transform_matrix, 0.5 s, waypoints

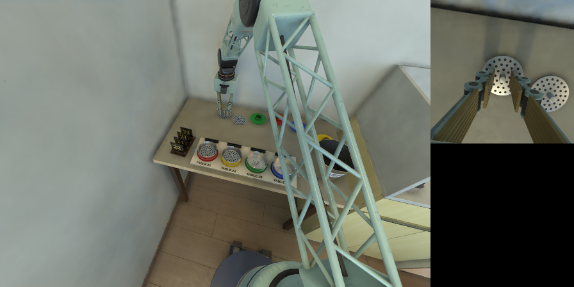R 878 393 32, 0 0 -100, 1 -100 0, 32. Base. Camera 52 230 758, 60 16 -79, 26 -97 0
matrix: 1.000 0.005 -0.003 0.878 0.005 -1.000 0.000 0.393 -0.003 0.000 -1.000 0.032; gripper: 0.032
base: 0.000 0.000 0.000

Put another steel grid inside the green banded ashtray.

matrix: 1.000 0.001 0.004 0.878 0.001 -1.000 0.002 0.393 0.004 -0.002 -1.000 0.032; gripper: 0.000
base: -0.001 0.000 0.000
